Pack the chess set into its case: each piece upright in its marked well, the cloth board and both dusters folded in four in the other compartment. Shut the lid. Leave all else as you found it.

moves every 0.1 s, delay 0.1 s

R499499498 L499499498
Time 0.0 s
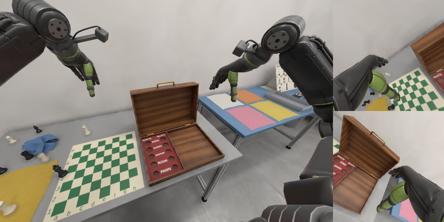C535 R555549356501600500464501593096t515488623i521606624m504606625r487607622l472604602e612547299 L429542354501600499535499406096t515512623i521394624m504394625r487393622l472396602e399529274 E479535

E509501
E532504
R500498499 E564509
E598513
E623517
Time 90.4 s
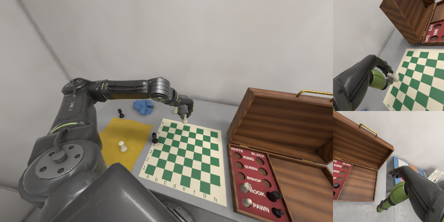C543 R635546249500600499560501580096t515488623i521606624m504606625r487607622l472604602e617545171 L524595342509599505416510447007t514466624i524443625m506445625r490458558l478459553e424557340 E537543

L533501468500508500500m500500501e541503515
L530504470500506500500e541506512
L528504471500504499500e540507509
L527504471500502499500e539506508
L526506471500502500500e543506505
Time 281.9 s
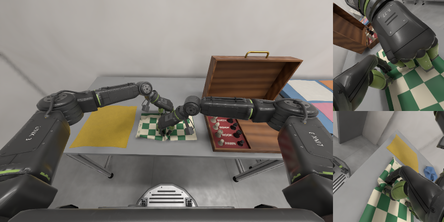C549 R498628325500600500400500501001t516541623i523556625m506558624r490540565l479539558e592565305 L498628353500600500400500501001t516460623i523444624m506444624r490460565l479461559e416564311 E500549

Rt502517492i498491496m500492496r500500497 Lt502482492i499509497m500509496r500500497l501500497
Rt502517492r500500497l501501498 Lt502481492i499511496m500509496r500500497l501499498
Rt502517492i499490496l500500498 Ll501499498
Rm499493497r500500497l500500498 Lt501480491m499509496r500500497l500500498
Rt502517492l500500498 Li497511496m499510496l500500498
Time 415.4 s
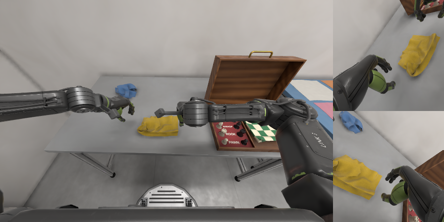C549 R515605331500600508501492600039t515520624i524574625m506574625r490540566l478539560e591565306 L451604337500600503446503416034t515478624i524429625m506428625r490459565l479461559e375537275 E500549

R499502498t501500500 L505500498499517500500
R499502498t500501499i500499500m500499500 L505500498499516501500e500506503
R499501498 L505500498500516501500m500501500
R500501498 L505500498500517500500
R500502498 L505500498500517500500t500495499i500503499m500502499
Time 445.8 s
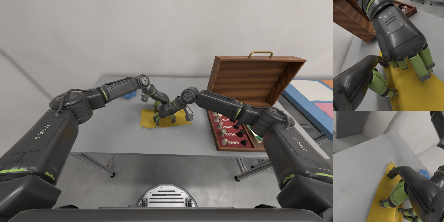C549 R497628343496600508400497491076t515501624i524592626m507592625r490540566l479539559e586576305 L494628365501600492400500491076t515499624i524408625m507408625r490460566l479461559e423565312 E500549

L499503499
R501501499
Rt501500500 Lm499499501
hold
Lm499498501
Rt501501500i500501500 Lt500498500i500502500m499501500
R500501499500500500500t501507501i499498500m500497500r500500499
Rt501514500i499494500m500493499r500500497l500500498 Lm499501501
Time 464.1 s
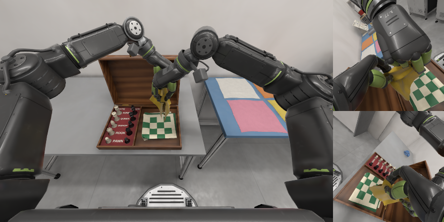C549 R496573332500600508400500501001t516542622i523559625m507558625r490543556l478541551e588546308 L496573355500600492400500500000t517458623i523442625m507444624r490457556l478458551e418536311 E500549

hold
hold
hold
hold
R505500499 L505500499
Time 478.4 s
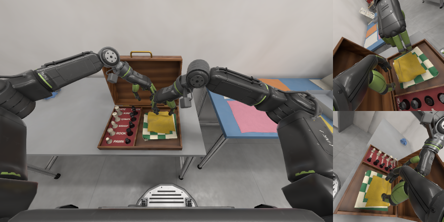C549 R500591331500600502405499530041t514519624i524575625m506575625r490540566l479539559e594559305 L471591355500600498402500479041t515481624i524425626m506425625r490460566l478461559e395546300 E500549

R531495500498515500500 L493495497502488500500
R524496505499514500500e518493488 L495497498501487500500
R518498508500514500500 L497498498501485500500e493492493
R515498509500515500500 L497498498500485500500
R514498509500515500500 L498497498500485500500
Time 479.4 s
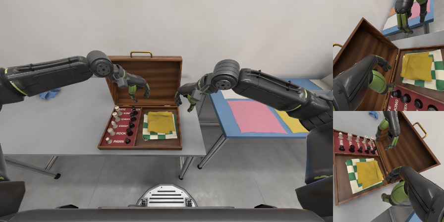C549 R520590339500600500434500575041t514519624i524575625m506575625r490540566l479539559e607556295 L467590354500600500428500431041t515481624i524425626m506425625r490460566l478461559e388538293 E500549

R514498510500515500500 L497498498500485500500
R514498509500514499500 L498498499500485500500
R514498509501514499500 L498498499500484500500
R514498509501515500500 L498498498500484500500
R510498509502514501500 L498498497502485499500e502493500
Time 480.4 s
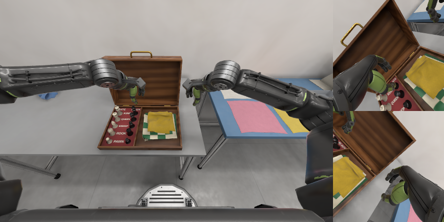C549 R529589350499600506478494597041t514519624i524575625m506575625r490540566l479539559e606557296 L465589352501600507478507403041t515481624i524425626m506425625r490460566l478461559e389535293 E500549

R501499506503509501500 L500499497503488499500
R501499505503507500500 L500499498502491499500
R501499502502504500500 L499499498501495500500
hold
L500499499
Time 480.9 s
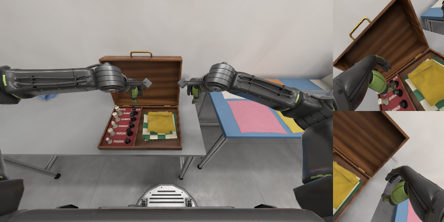C549 R529590353499599510489490599041t514519624i524575625m506575625r490540566l479539559e604557298 L464589352501600510492510401041t515481624i524425626m506425625r490460566l478461559e390535294 E500549

hold
hold
B500503500
B500509500
B500517500
B500524500
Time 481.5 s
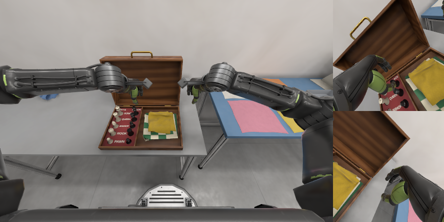C549 R529590353498599510489490599041t514519624i524575625m506575625r490540566l479539559e603557298 L464589352500600510491510401041t515481624i524425626m506425625r490460566l478461559e389535294 E500549

B500531500
B499537500
B499544500
B500549500
B500553500
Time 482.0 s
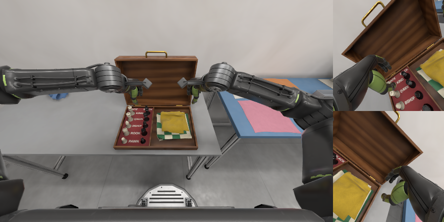C549 R529589353499599510489490599041t514519624i524575625m506575625r490540566l479539559e604557298 L464589352500600510491510401041t515481624i524425626m506425625r490460566l478461559e390535294 E500549

B499558500
B499562500
B499565500
B499566501
B500568501
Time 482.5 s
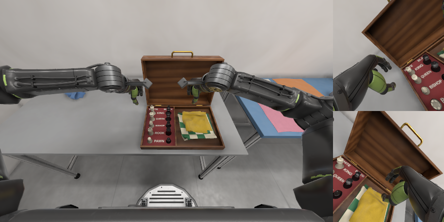C549 R529589353499599510489490599041t514519624i524575625m506575625r490540566l479539559e604557298 L465589352501600510491510401041t515481624i524425626m506425625r490460566l478461559e390535294 E500549

B500568500
B499569500
B499568500
B500566500
B500564500
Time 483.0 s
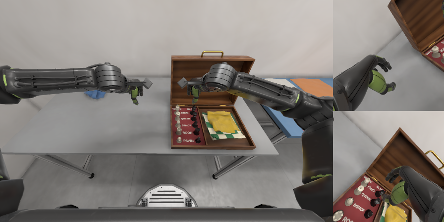C549 R529589353499599510489490599041t514519624i524575625m506575625r490540566l479539559e605557298 L465589352501600510491510401041t515481624i524425626m506425625r490460566l478461559e391535294 E500549

B499560500
B499556500
B500551500
B500546500
B499540500
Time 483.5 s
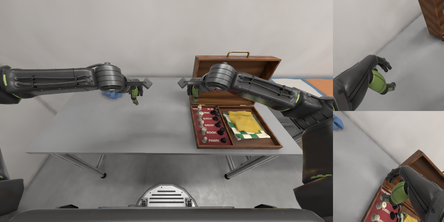C549 R530589353499599510489490599041t514519624i524575625m506575625r490540566l479539559e605557298 L465589352501600510491510401041t515481624i524425626m506425625r490460566l478461559e391535294 E500549

B499534500
B500527500
B500521500
B500514500
hold
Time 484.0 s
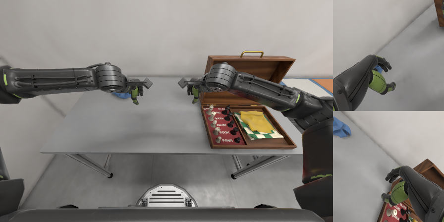C549 R530589353499599510489490599041t514519624i524575625m506575625r490540566l479539559e605557297 L465589352501600510491510401041t515481624i524425626m506425625r490460566l478461559e391535294 E500549

B501505500
B504512500
B508524500
B512535500
B514544500
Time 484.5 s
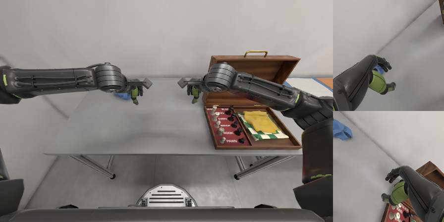C549 R528590353498599510489490599041t514519624i524575625m506575625r490540566l479539559e602557299 L464589352500600510491510401041t515481624i524425626m506425625r490460566l478461559e388535294 E500549

B517551499
B519557499
B520560499
R501499499 B520563500
B520562500
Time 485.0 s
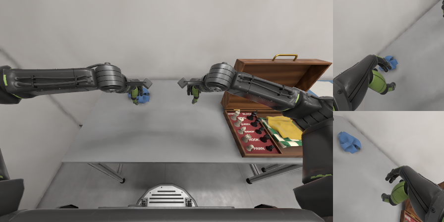C549 R529590353499599510489490599041t514519624i524575625m506575625r490540566l479539559e604557297 L464589352501600510491510401041t515481624i524425626m506425625r490460566l478461559e390535294 E500549

B520561500
B519557499
B517551499
B514543499
B511534500
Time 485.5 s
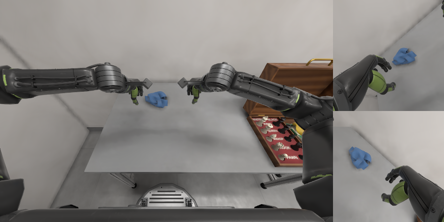C549 R530589352499599510489490599041t514519624i524575625m506575625r490540566l479539559e606557297 L465590352501600510492510401041t515481624i524425626m506425625r490460566l478461559e392534294 E500549

B508524500
B505514500
hold
hold
hold
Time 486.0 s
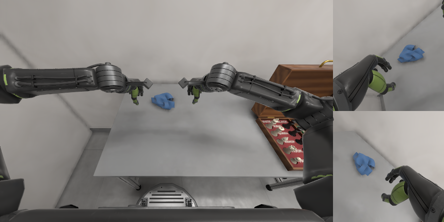C549 R530589352499599510489490599041t514519624i524575625m506575625r490540566l479539559e605557297 L465589352501600510491510401041t515481624i524425626m506425625r490460566l478461559e391534294 E500549

hold
hold
hold
hold
hold
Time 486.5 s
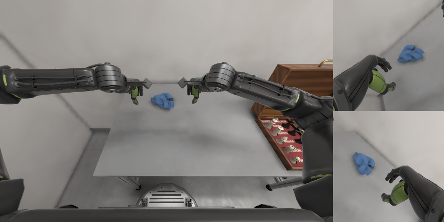C549 R529589353499599510489490599041t514519624i524575625m506575625r490540566l479539559e604557297 L465589352501600510491510401041t515481624i524425626m506425625r490460566l478461559e391535294 E500549

R500502503500497500500 L499502504500503500500
R500506508501493500500 L498506510501507500500i500501500
R499510513501489500500 L496510517501511500500
R498512516501486501500t501501500i500499500m500499500 L494513523501514499500t500499500m500501500
R498514517501485501500 L494514525501515499500
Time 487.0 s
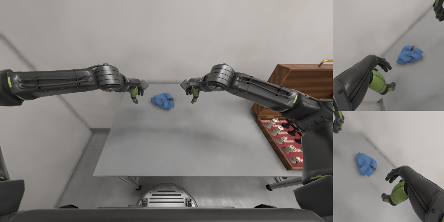C549 R529594358497599511474489596040t515519624i524575625m506575625r490540566l479539559e605560296 L463594359502599510477510403041t515481624i524426626m506425625r490460566l478461559e389538293 E500549

R499514518501485501500 L494514524501515499500i500501500
R499514518501485500500 L494514524501515499500
R498514517501485500500i500499500m500499500 L494514524501515499500t500499500m500501500
R498514517501485501500 L495514524502515500500
R498514518501485501500 L495513524502515500500i500501500
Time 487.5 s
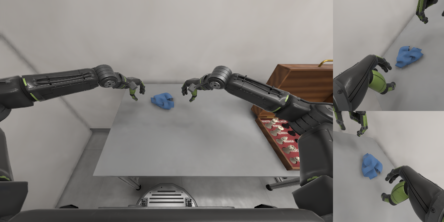C549 R527602368493599510448488585038t515520624i524573625m506573625r490540566l479539559e604563297 L460602373507599510451512414038t515480624i524426625m506427625r490460566l478461559e390544295 E500549

R498513518501485501500t500501500 L495513524502515499500
R498513518502485501500t500500501 L494513524501516499500m500501500
R499514518502485500500t500501500 L493514525501516500500
R499514517501485500500 L495514524502515500500
R499510514501488500500 L497511518502512500500
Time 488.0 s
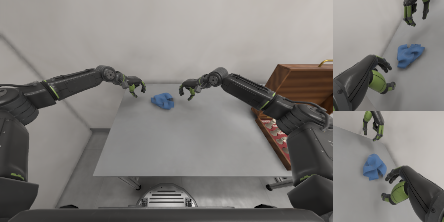C549 R526610378489599509427486567037t515521624i524573625m506573625r490540566l479539559e598567300 L457610386511599509429514431037t515480624i524427625m506428625r490460566l478461559e397554301 E500549

R499507509501491500500 L497507512501509500500
R500503504501495500500 L498502506501505500500
hold
hold
hold
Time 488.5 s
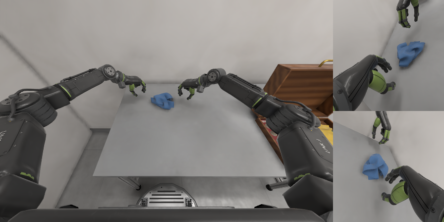C549 R526612381488599509421485560037t515521624i524573625m506573625r490540566l479539559e595569302 L457612390512599509424515437037t515480624i524427625m506428625r490460566l478461559e401558304 E500549

R501499497 L506497499500501503500i500501500
R503499495 L513495498499503506500m500501500
R506499493 L522492497499504510500t500495499i500503499m500503499
R508499491 L527491497499504513500t500498500i500501500m500501500
R508498490 L529489497499505514500t500496500i500502500m500502500
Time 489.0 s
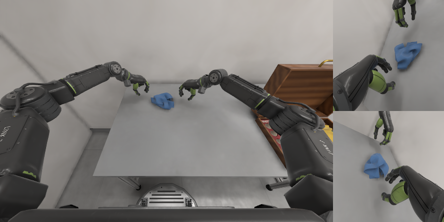C549 R528612378488599509422485560037t515521624i524573625m506573625r490540566l479539559e598569300 L464610389499600508419504441032t515477624i524430625m506430625r490460566l478461559e408553308 E500549

R508499490 L528489497499505514500t500502500i500499500m500499500
R507499490 L528489496499505513500t500496500i500502500m500502500
R507499490 L528491496499505513500t500501500i499500500m501500500
R506499491500501500500 L527494496500505513500t500496500i500502500m500502500
R505499492500503500500 L525498496500504512500t500501500i500499500m500499500
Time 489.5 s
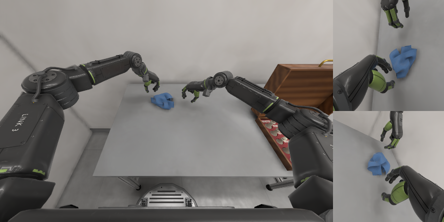C549 R532612374488599509422485561037t515521624i524573625m506573625r490540566l479539559e602569296 L478606388475597507416482449030t515475624i523431625m507431625r490460566l478461559e424546314 E500549

R503499492500505500500 L523502496501504511500
R503499493500506500500 L522505496501504511500i500499500m500499500
R502498493500506500500 L522506496501503510500
R502498493500507500500 L522507496501503510500
R501499493500507500500 L521508496501504510500
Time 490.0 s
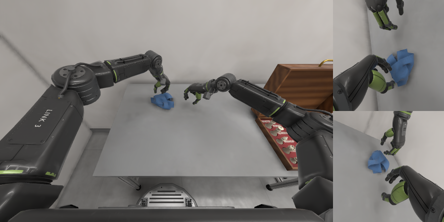C549 R534612371489599511429485569037t515521624i524573625m506573625r490540566l479539559e606568293 L490608386457590510418466455031t515476624i524430625m506430625r490460566l478461559e441546316 E500549

R502499493500506500500 L520508496501504509500
R502499494500505500500 L516508497501503508500
R500499495500504500500 L511508498501502506500
R499499496 L505507498
L500507499
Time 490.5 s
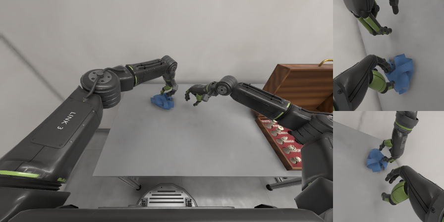C549 R534612368490599511435485575037t515521624i524573625m506573625r490540566l479539559e608568291 L497613386447584514420456458031t515476624i524430625m506430625r490460566l478461559e453549316 E500549

R499499498 L499508499
R499499497 L499508499e502512500
L499508499e503513500
L499507499e502511499
R499497499 L499504500e503507499
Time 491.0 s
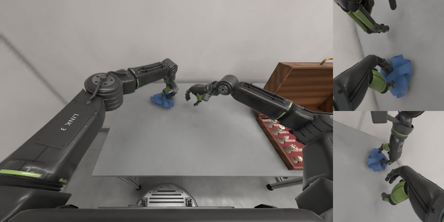C549 R535610368490599511435485575037t515521624i524573625m506573625r490540566l479539559e609568291 L497616386447584514420456458031t515476624i524430625m506430625r490460566l478461559e454551316 E500549

R499499498 L499505499e503507499
Le502505499
hold
hold
hold
hold
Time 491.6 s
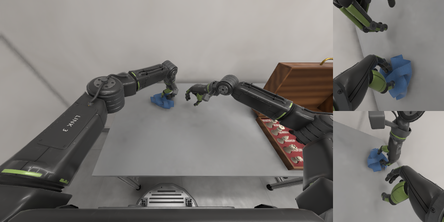C549 R535610367490599511435485575037t515521624i524573625m506573625r490540566l479539559e609568290 L497618386447584514420456458031t515476624i524430625m506430625r490460566l478461559e454553316 E500549

L498499499
R498498499 L497499498
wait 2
L499498499
R499499499
hold
L498499499
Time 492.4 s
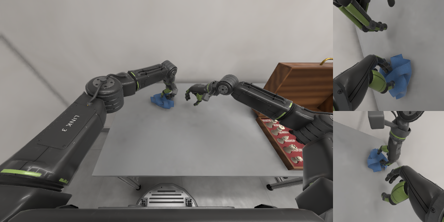C549 R534610367490599511435485575037t515521624i524573625m506573625r490540566l479539559e609568291 L497618386447584514420456458031t515476624i524430625m506430625r490460566l478461559e453553316 E500549

L496500499
L495501499e498507500
L495502499e498510500
L494501498e494505499
L493499497
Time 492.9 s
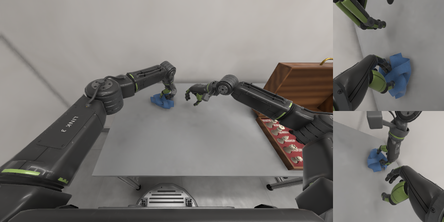C549 R534610367490599511435485575037t515521624i524573625m506573625r490540566l479539559e609568291 L495618386447584514420457458031t515476624i524430625m506430625r490460566l478461559e451555316 E500549

L493498497
L494498497
L494498497
L494498497
L494497497
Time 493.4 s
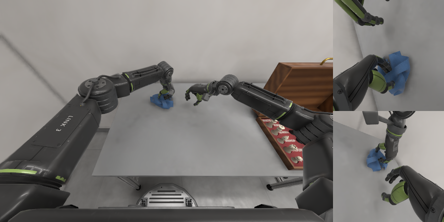C549 R534610367490599511435485575037t515521624i524573625m506573625r490540566l479539559e609568291 L492618385447584514420456458031t515476624i524430625m506430625r490460566l478461559e447555316 E500549

L494497498
L494496498
L495496498
L496496498
L496497498
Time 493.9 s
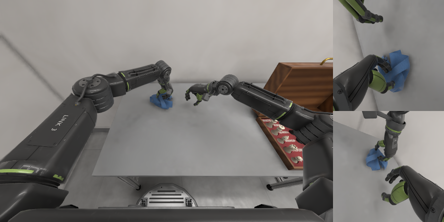C549 R534610367490599511435485575037t515521624i524573625m506573625r490540566l479539559e609568291 L490617385447584514420457458031t515476624i524430625m506430625r490460566l478461559e444554316 E500549

hold
hold
hold
L499500499501500497500
L498500499502500493500
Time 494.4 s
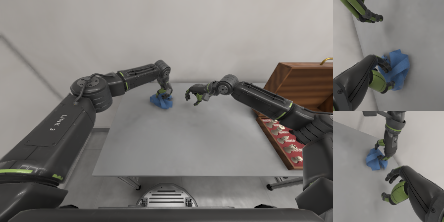C549 R534610367490599511435485575037t515521624i524573625m506573625r490540566l479539559e609568291 L489617385448584514420458458031t515476624i524430625m506430625r490460566l478461559e442554316 E500549

L496501498503499489500
L495501498503499487500
L495502498504499486500
L496502498504499486500
L497502498503499488500
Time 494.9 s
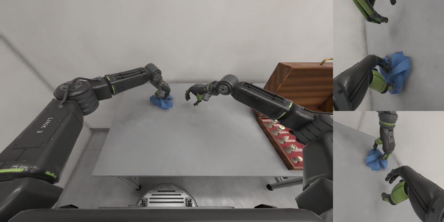C549 R534610367490599511435485575037t515521624i524573625m506573625r490540566l479539559e609568291 L489618385468593519413480454031t515476624i524430625m506430625r490460566l478461559e428557315 E500549

L498500499502500491500
L498500499501500495500
L499499499
hold
hold
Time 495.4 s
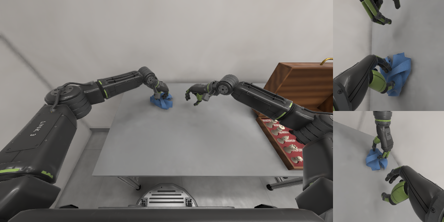C549 R535610367490599511435485575037t515521624i524573625m506573625r490540566l479539559e609568291 L489619385476595521412488454031t515476624i524430625m506430625r490460566l478461559e424559313 E500549

Lt500501500
Lt500496500i500502500m500502500
Lt500498500
Lt500495499i500502499m500503499
Lt500498500i500503500m500503500
Lt500497500i500501500m500501500
Lt501492498i499504499m500503499r500500498l501500498
